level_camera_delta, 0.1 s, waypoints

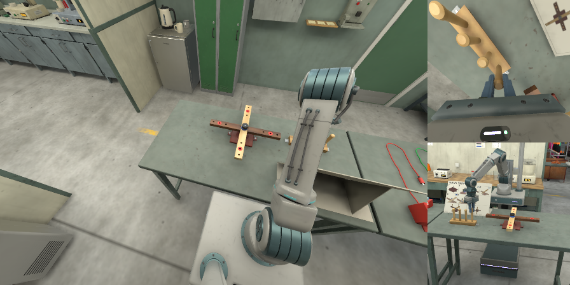R 497 608 512, 0 100 0, -74 0 -67, 18. Base. Camera 727, 0 82 57, 100 0 0

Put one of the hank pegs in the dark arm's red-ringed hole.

R496470501500502500482 B500500500
